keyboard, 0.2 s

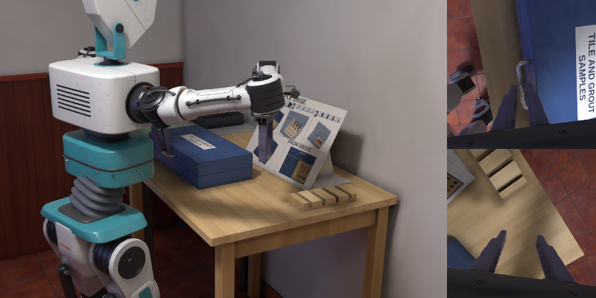R 130 567 1708, 0 100 0, -29 0 -96, 60. L -217 643 2021, 17 98 9, 86 -20 48, 18. Base. Camera 744, 0 31 95, 100 0 0

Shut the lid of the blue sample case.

L> a2 r38 s2 z40
